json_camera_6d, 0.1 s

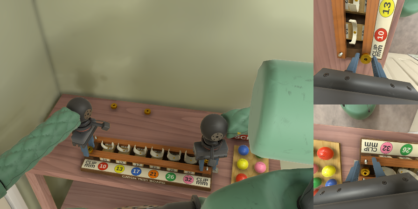R 186 227 1173, 1 74 68, -99 9 -9, 37. L -263 172 1242, 2 74 67, -30 64 -70, 37. Base. Camera 1022, -1 -74 -67
{"right": {"position": [0.186, 0.227, 1.173], "rotation": [0.124, 0.670, -0.732, -0.992, 0.091, -0.085], "gripper": 0.037}, "left": {"position": [-0.263, 0.172, 1.242], "rotation": [0.954, 0.187, -0.233, -0.298, 0.645, -0.704], "gripper": 0.037}, "base": [0.000, 0.000, 0.000]}

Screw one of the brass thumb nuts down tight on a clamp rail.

{"right": {"position": [0.186, 0.227, 1.173], "rotation": [0.580, 0.543, -0.607, -0.815, 0.398, -0.422], "gripper": 0.037}, "left": {"position": [-0.263, 0.172, 1.242], "rotation": [0.981, -0.144, 0.130, 0.193, 0.657, -0.729], "gripper": 0.037}, "base": [0.000, 0.000, 0.000]}
